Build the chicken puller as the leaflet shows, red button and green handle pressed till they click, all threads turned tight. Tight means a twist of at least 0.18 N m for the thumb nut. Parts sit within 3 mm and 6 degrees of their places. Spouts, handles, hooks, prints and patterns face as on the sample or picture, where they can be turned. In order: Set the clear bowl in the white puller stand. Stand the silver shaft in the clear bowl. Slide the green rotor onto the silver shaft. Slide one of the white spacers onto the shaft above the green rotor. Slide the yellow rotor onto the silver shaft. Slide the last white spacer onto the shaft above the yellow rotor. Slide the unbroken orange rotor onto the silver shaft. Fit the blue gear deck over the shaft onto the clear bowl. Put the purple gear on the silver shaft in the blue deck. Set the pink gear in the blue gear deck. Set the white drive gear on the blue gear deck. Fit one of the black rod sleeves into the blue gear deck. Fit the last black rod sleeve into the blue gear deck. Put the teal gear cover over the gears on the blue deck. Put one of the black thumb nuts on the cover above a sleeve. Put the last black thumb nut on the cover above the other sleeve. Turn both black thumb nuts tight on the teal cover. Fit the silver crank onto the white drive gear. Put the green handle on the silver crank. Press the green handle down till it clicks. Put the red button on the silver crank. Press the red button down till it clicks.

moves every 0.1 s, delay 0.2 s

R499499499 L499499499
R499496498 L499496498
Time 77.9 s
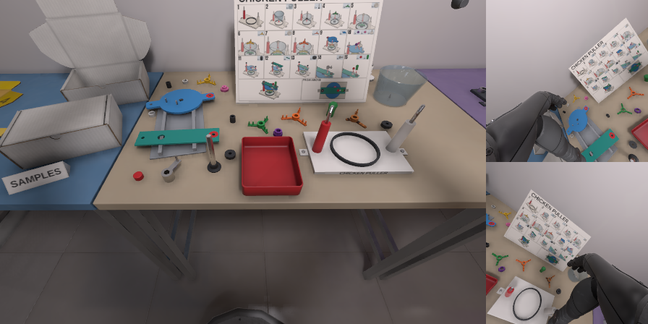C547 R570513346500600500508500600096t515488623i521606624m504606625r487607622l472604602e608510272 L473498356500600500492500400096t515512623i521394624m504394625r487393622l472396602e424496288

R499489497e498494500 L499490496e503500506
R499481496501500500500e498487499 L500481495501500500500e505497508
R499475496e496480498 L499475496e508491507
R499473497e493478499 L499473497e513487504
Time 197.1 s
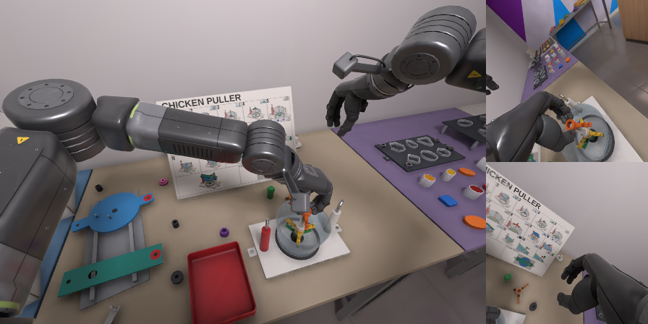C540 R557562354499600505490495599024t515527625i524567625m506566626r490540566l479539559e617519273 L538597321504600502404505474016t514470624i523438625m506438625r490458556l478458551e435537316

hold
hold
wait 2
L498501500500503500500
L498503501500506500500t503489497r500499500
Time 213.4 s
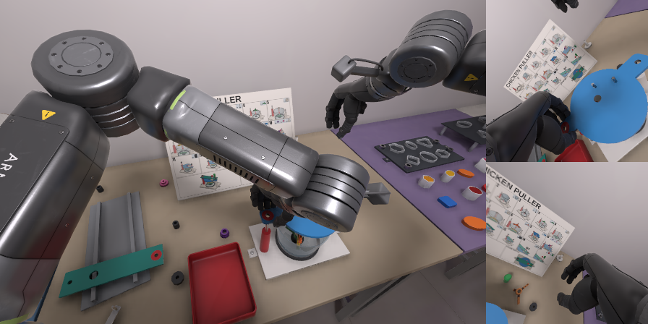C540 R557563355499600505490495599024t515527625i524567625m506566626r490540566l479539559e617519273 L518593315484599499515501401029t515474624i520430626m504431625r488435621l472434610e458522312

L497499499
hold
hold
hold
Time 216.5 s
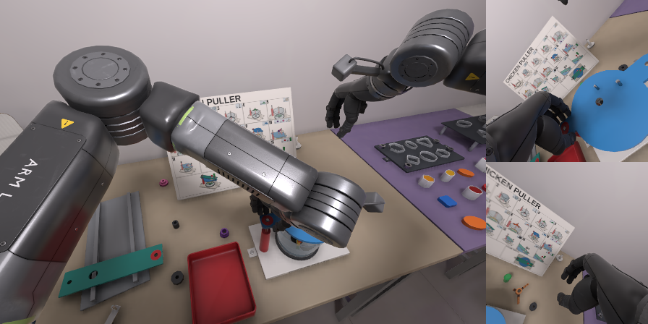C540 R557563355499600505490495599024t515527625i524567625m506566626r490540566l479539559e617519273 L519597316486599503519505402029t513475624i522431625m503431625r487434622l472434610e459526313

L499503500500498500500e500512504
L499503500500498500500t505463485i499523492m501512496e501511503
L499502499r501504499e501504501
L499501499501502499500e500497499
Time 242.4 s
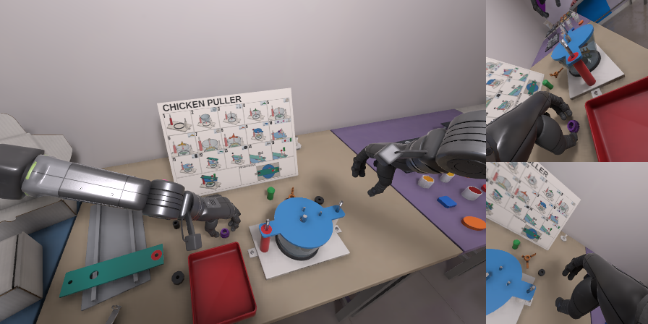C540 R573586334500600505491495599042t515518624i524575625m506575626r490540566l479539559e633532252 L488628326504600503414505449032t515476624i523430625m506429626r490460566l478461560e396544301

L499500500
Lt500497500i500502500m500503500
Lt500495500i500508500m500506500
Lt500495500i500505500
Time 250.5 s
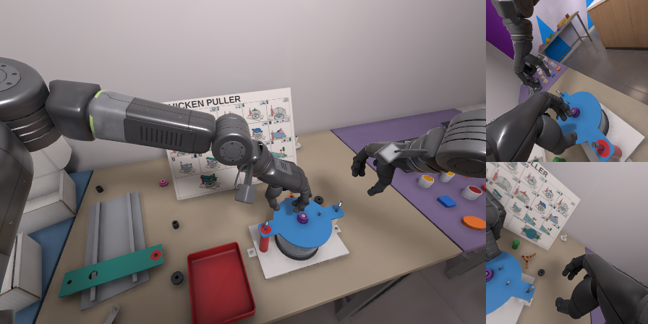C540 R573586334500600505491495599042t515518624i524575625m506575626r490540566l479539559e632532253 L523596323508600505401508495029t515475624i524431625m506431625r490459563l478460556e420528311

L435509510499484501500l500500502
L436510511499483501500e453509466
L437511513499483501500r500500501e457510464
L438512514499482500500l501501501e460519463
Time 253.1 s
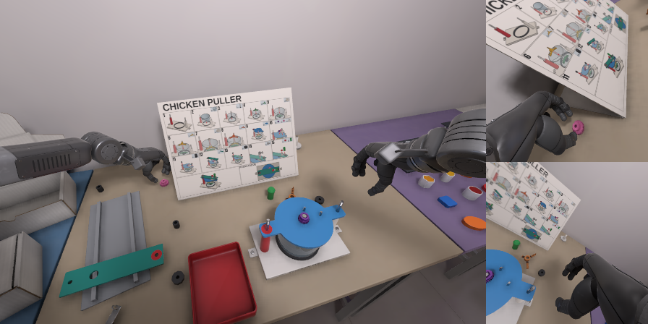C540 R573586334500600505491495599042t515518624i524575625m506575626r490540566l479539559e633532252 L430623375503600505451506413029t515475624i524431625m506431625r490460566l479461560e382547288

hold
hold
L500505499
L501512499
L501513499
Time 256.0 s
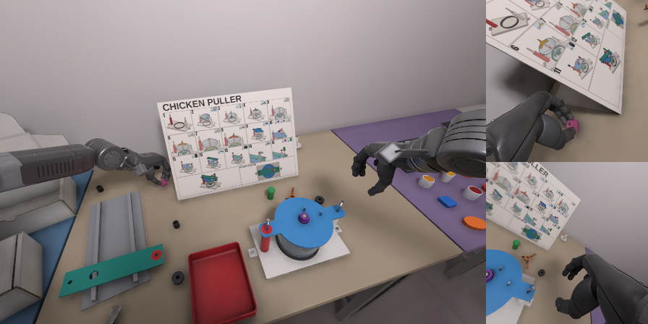C540 R573586333500600505491495599042t515518624i524575625m506575626r490540566l479539559e633532252 L430627373503600505451505413010t515466624i523440625m506441625r491459557l479460552e382549287

L525480447500510500500t500491497m500504498r499499499e485495472
L540481455499511500500t501490497i499506498r500499499
L550480463499512500500m500505498
L557480471499513500500t501490497r500499499
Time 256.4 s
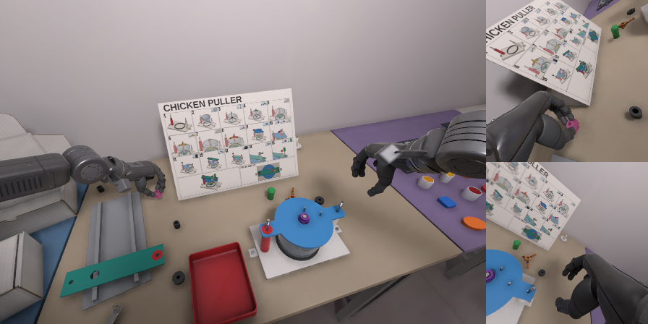C540 R573586334500600505491495599042t515518624i524575625m506575626r490540566l479539559e634532253 L434620354503600505442506419009t515465624i524441625m506441625r490458557l478459551e374547275

L559480476500514500500e516487524
L559482480500514500500t501491498m500503499
L560483482500515500500t501493498i499504498
L562483484500515499500
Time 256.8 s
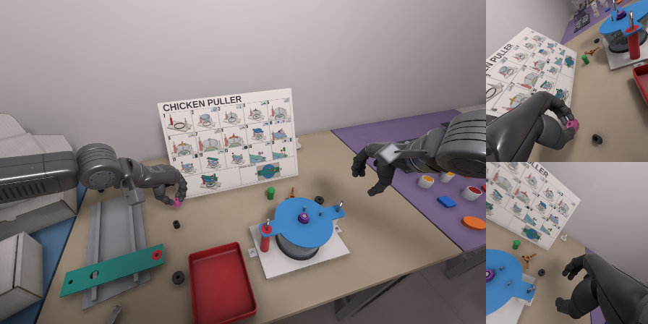C540 R573586334500600505491495599042t515518624i524575625m506575626r490540566l479539559e633532253 L456612341504600504428505431009t515465623i524441625m506442625r490457556l478459551e376543278

L562484487499514499500i499504499e536484537
L562485489499514499500t501493498e543482537
L563485490500514500500
L563486491500513500500
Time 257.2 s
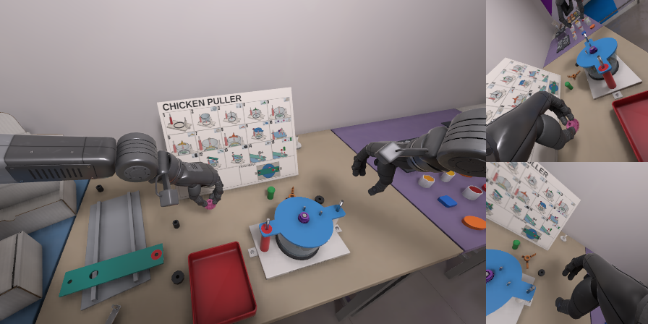C540 R573585334500600505491495599042t515518624i524575625m506575626r490540566l479539559e633532252 L482605334504600503415505448009t515466624i524441625m506442625r490457556l478459551e389537293

L563486491500513499500
L562486493500512499500e553492524
L561487494501511499500t501491498i499506498
L559490495501509499500t501492498i499505498
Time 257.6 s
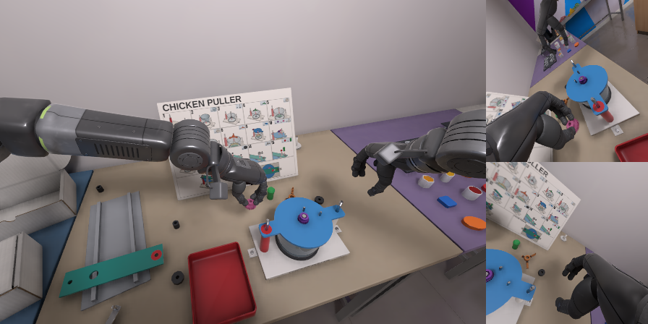C540 R573586334500600505491495599042t515518624i524575625m506575626r490540566l479539559e633532252 L509600330504600501406505466009t515466624i524441625m506442625r490457556l478459551e409532307

L554493496500507499500t501491498i499506498
L538498497500504499500t502490497m500504498e538504508
L521502498500502499500t501491497e523503504
L506504499t501493498i499505498m500503499e508501501
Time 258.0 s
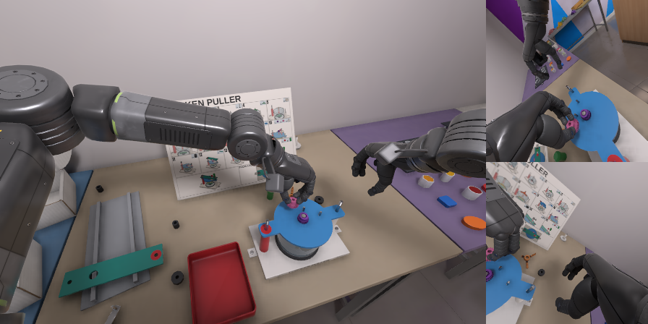C540 R573586334500600505491495599042t515518624i524575625m506575626r490540566l479539559e632532252 L536596329505600501402505480009t515465624i524441625m506442625r490457556l478459551e435532316

L500503500e503503501
L498501500501500500500m500502499e500500500
hold
hold
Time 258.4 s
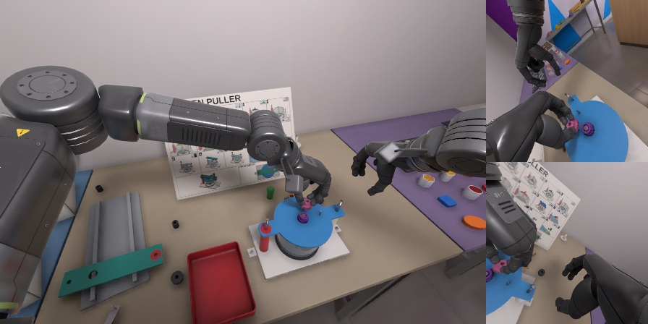C540 R573586333500600505491495599042t515518624i524575625m506575626r490540566l479539559e632532252 L540597328505600500402505481009t516466624i524441625m506442625r490457556l478459551e437533316

hold
hold
hold
L497499499
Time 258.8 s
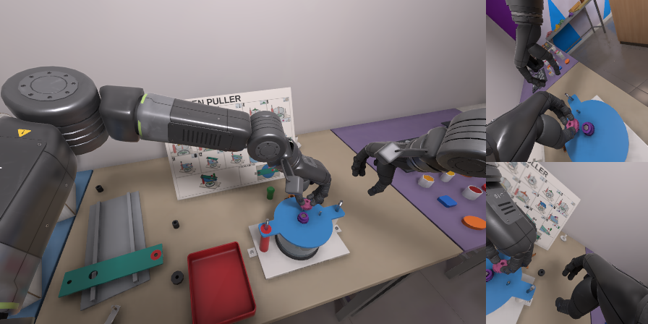C540 R573586333500600505491495599042t515518624i524575625m506575626r490540566l479539559e632532252 L540597328505600501402505481009t516466624i524441625m506442625r490457556l478459551e437532316

L497499499
hold
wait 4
L499501500
L499503500
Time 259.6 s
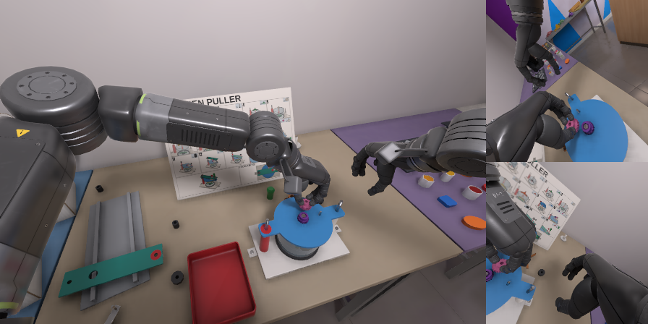C540 R573586333500600505491495599042t515518624i524575625m506575626r490540566l479539559e632532252 L539597328505600501402505481009t516466624i524441625m506442625r490457556l478459551e437532316

L498504499
L498503499
L499502499
L499503500
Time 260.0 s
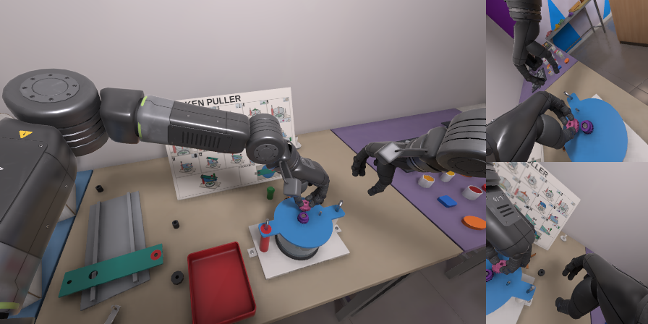C540 R573586333500600505491495599042t515518624i524575625m506575626r490540566l479539559e632532252 L539599329505600501402505481009t516466624i524441625m506442625r490457556l478459551e437533316

L499503499
L499503499
hold
L499500499
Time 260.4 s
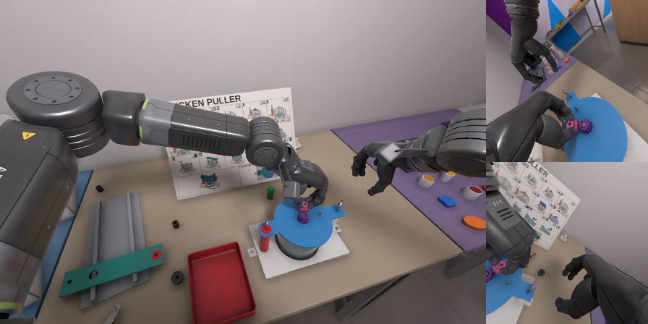C540 R573586333500600505491495599042t515518624i524575625m506575626r490540566l479539559e632532252 L539600329505600501402505481009t516466624i524441625m506442625r490457556l478459551e437534316

hold
hold
L499502499
L499504499
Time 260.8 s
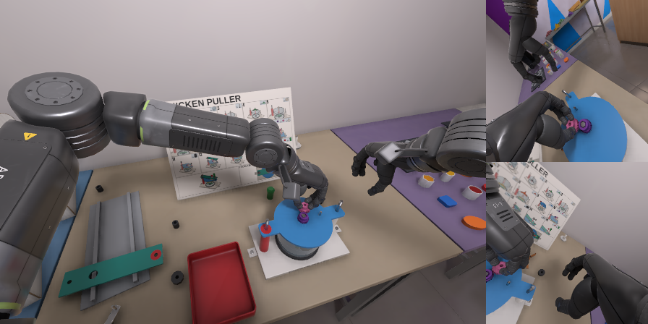C540 R573586333500600505491495599042t515518624i524575625m506575626r490540566l479539559e633532252 L539601329505600501402505481009t516466624i524441625m506442625r490457556l478459551e437534316

L499504499
L499502499
hold
hold
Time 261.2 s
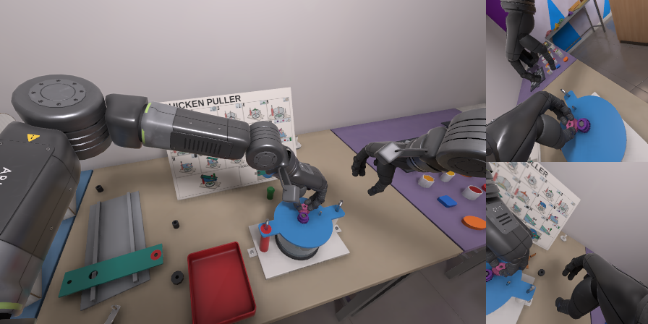C540 R573586333500600505491495599042t515518624i524575625m506575626r490540566l479539559e633532252 L539603329505600501402505481009t516466624i524441625m506442624r490457556l478459551e438535316

Lt501496499i499503499m500501500
L498499499t501500500i500501500m500501500
Lt500501500i500499500m500499500
L499499499t500502500i500498500m500498500
Lt500502500i500498500m500497500
L499497499t500503500i500497500m500497500
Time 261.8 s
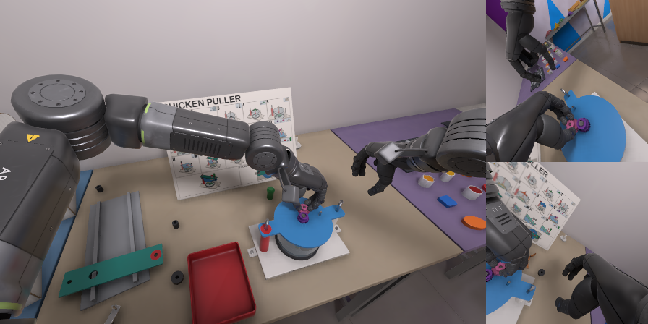C540 R573586333500600505491495599042t515518624i524575625m506575626r490540566l479539559e632532252 L539603329505600501402505481011t516467624i524440625m506441625r490457556l478459551e437535317

L498491499t500506500i500495500m500495500r500501504l500500502
L495484500500499500500t499503500i500498500m500497500l500501503
L482479504500495500500t499506500i500494500m500493500r500503505l501503504
L466477509500491500500r500501505l501502505e471483491
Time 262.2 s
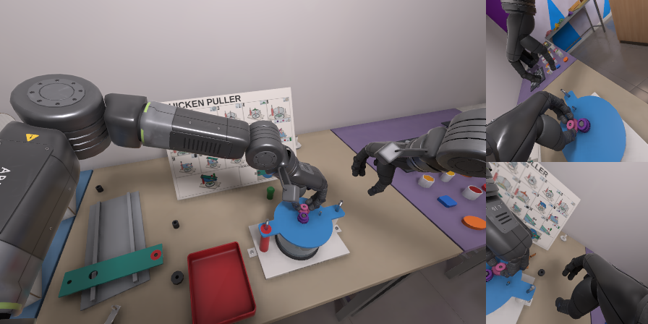C540 R573586333500600505491495599042t515518624i524575625m506575626r490540566l479539559e632532252 L539601328505600501402505481018t516470624i524437625m506438625r490458557l478459551e437535316

L451480514500488500500t500503500r500501505l500500503e458482486
L444486516500485500500r500500504l500500503e454486483
L440491517500482500500e453491480
L440492518500480500500e456493478
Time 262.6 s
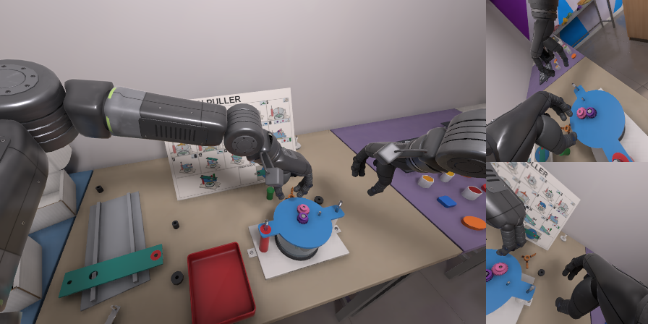C540 R573586334500600505491495599042t515518624i524575625m506575626r490540566l479539559e632532253 L527593332505600502405505470029t515475624i524431625m506431625r490460563l479461557e425529313

L440494518500479500500r500500501l500500501e458495476
L441494517500477500500
L441496517500476501500
L440497517500476501500
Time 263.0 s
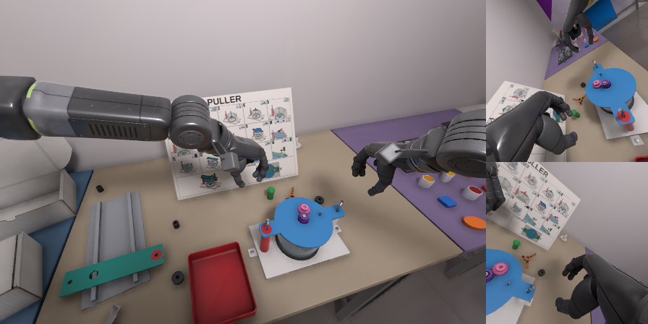C540 R573586334500600505491495599042t515518624i524575625m506575626r490540566l479539559e633532252 L502590340505600503417506444030t515476624i524431625m506431625r490460566l478461559e406526303

L439497518500476500500e470504474
L439497518500476500500e473504474
L441497518500476501500e476505476
L441497518500476501500e478509478
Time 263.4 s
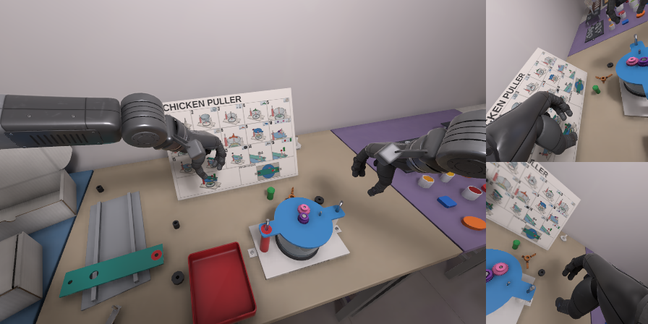C540 R573586334500600505491495599042t515518624i524575625m506575626r490540566l479539559e633532252 L477589348504600504442506419030t515476624i524431625m506431625r490460566l478461559e391527292

L442498518500477500500e482508480
L442498518500479500500e484507481
L441498518500480501500e486509483
L440497518500481501500e488508484
